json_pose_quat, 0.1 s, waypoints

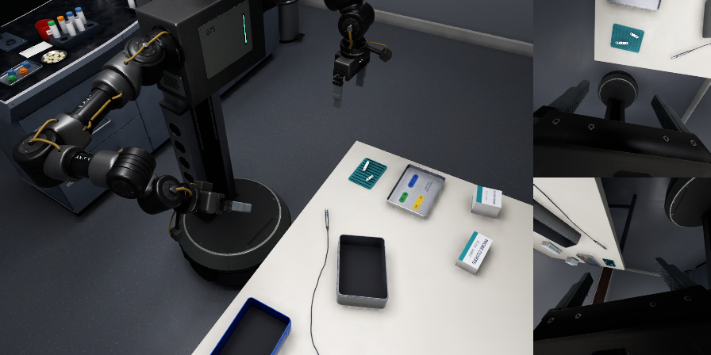R 460 -388 176, 20 69 -70, -92 -11 -37, 110. L 524 64 276, 0 0 -100, 0 -100 0, 110. Camera 979 -813 966, -46 51 -73, 78 62 -6
{"right": {"position": [0.460, -0.388, 0.176], "rotation": [0.362, -0.732, 0.560, 0.142], "gripper": 0.110}, "left": {"position": [0.524, 0.064, 0.276], "rotation": [0.000, -1.000, 0.000, 0.000], "gripper": 0.110}}

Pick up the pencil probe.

{"right": {"position": [0.470, -0.370, 0.182], "rotation": [0.370, -0.773, 0.500, 0.126]}, "left": {"position": [0.524, 0.063, 0.276]}}
